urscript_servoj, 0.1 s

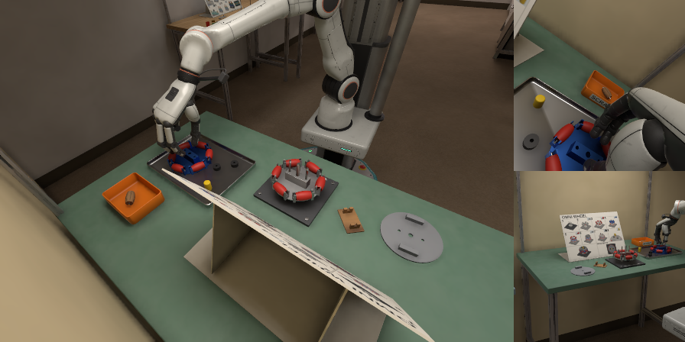R joints 32 19 85 5 49 -43, 671 -302 70, 0 0 -100, 98 -20 0, 35, tips 22 38 177, 33 95 178, 9 95 178, -14 57 94, -30 55 85. Torso joints 299. Camera 1068 231 555, -59 -40 -71, -52 85 -5
servoj([0.5571, 0.3292, 1.4836, 0.0912, 0.8585, -0.7498])
rq_move(189)
set_thumb([0.022, 0.038, 0.177])
set_index([0.033, 0.095, 0.178])
set_middle([0.009, 0.095, 0.178])
set_ring([-0.014, 0.057, 0.094])
set_little([-0.030, 0.055, 0.085])
set_torso([0.299])

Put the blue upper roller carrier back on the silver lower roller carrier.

servoj([0.5557, 0.3334, 1.5095, 0.1036, 0.8223, -0.7390])
rq_move(192)
set_thumb([0.022, 0.039, 0.177])
set_middle([0.009, 0.094, 0.178])
